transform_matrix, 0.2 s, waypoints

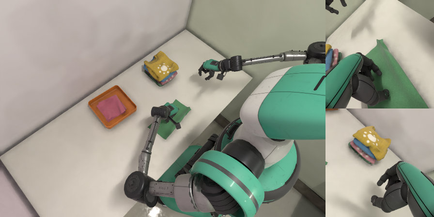R 394 -301 135, 5 0 -100, 100 8 5, 13, tips 15 27 125, 15 67 125, 6 43 74, -10 40 66, -21 39 60. L 373 -22 16, 0 1 -100, -6 100 1, 21, tips 15 -22 125, 15 -72 125, 7 -43 74, -10 -40 66, -21 -39 60. Base. Camera 158 403 992, 26 -39 -88, -72 -69 10
right matrix: -0.081 0.995 0.053 0.394 0.997 0.082 -0.003 -0.301 -0.007 0.053 -0.999 0.135; gripper: 0.013; thumb: 0.015 0.027 0.125; index: 0.015 0.067 0.125; middle: 0.006 0.043 0.074; ring: -0.010 0.040 0.066; little: -0.021 0.039 0.060
left matrix: -0.998 -0.057 -0.005 0.373 -0.057 0.998 0.011 -0.022 0.004 0.012 -1.000 0.016; gripper: 0.021; thumb: 0.015 -0.022 0.125; index: 0.015 -0.072 0.125; middle: 0.007 -0.043 0.074; ring: -0.010 -0.040 0.066; little: -0.021 -0.039 0.060
base: 0.000 0.000 0.000

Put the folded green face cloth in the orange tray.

right matrix: -0.081 0.995 0.053 0.395 0.997 0.082 -0.003 -0.301 -0.007 0.053 -0.999 0.135; gripper: 0.014; thumb: 0.015 0.026 0.124; middle: 0.006 0.043 0.073; little: -0.021 0.039 0.059
left matrix: -0.998 -0.058 -0.006 0.373 -0.058 0.998 0.014 -0.021 0.005 0.014 -1.000 0.011; ring: -0.010 -0.040 0.065
